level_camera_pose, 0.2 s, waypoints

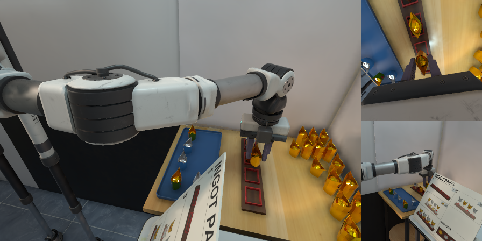R 207 389 433, 0 100 1, 97 0 -25, 31. Base. Camera 1233, -1 53 85, 100 2 0
R552597358500600501597500475031 B500500500

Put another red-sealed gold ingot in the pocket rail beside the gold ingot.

R552603358500600501597500475031
